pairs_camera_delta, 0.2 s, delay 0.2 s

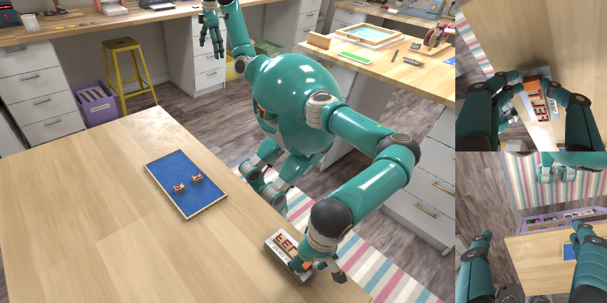R -71 -420 1057, -3 75 66, 53 57 -63, 126, tips 0 -75 146, 12 74 147, -12 74 147. L 203 284 646, 6 69 72, -94 27 -18, 28, tips 0 23 145, 12 -27 147, -12 -19 147. Base. Camera 686, 3 -75 -66

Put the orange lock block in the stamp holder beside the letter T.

R: position x=+0 y=+0 z=+0 | L: position x=+3 y=+3 z=+5 rotation rx=-3.3 ry=-3.0 rz=+3.0 grip=-15 thumb thumb_x=+0 thumb_y=-6 thumb_z=-2 index index_x=+0 index_y=+0 index_z=+0 middle middle_x=+0 middle_y=+9 middle_z=-3 | base forward=+0 left=+0 turn_left=+0.0
